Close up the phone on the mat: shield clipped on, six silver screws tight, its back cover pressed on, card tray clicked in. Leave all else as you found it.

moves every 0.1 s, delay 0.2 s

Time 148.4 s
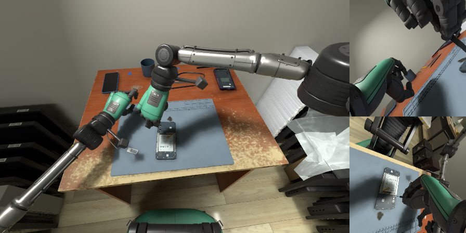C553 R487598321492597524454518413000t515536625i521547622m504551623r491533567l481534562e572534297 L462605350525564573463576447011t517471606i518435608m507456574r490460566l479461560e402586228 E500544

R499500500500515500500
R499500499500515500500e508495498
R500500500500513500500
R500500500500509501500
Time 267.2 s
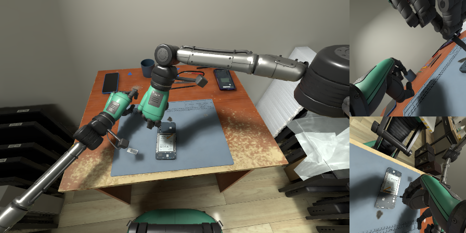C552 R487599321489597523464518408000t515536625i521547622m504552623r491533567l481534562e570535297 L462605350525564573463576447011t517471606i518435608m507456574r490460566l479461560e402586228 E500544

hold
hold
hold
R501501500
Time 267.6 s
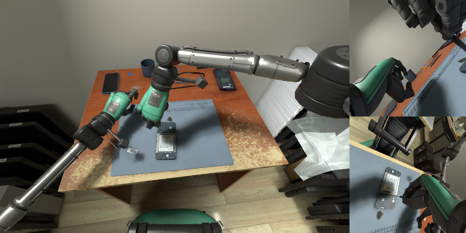C552 R487599321490597523463518409000t515536625i521547622m504552623r491533567l481534562e570535297 L462605350525564573463576447011t517471606i518435608m507456574r490460566l479461560e402586228 E500544

hold
R500501500500504500500
R500501499500509500500e506497499
R500501499500515500500
R500500499500518500500
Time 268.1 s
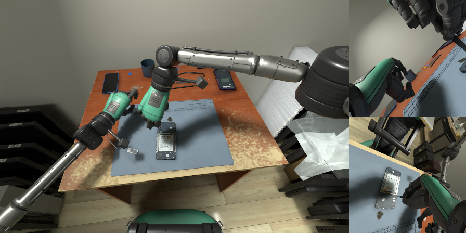C552 R487599321490597523460518410000t515536625i521547622m504552623r491533567l481534562e571535296 L462605350525564573463576447011t517471606i518435608m507456574r490460566l479461560e402586228 E500544

R499500499499519500500
R499500499499519500500
R499501499500519500500e509494498
R499500499500519500500
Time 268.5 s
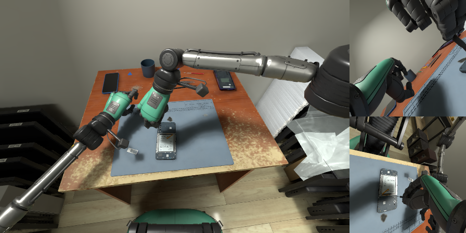C552 R487599321496597525439517423000t515536625i521547622m504551623r491533567l481534562e575534296 L462605350525564573463576447011t517471606i518435608m507456574r490460566l479461560e402586228 E500544

R499500499500519500500
R498500499500519501500
R498500500500519501500
R499500500500519500500e505491499
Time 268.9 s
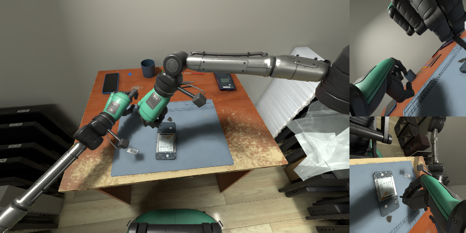C552 R487599320504597525419517444000t515536625i521547622m504551623r491533567l481534562e579532295 L462606350525564573463576447011t517471606i518435608m507456574r490460566l479461560e402586228 E500544

R499500500500516500500
R499500500500513500500
hold
R500500500500503500500
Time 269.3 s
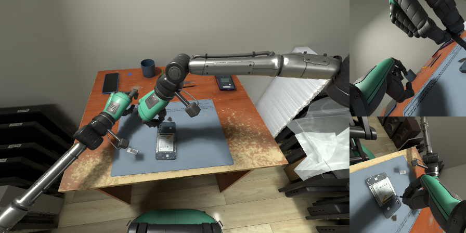C552 R486599320508597523409517462000t515536625i521547622m504552623r491533567l481534562e580529295 L462605350525564573463576447011t517471606i518435608m507456574r490460566l479461560e402586228 E500544

R500500500
hold
hold
R499500500500504500500
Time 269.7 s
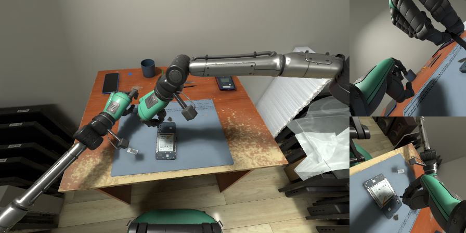C552 R486599320510597523407517467000t515536625i521547622m504552623r491533567l481534562e580529295 L462605350525564573463576447011t517471606i518435608m507456574r490460566l479461560e402586228 E500544

R499500501500509500500
R499500501500514500500
R499500500500518500500
R499500500500519500500e498489501
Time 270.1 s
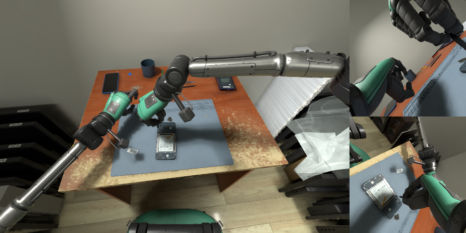C552 R486599320513597521404517480000t515536625i521547622m504552623r491533567l481534562e580528295 L462605350525564573463576447011t517471606i518435608m507456574r490460566l479461560e402586228 E500544

R499500501500519500500
R498500501500519500500
R498500500500520500500
R499500500500520500500
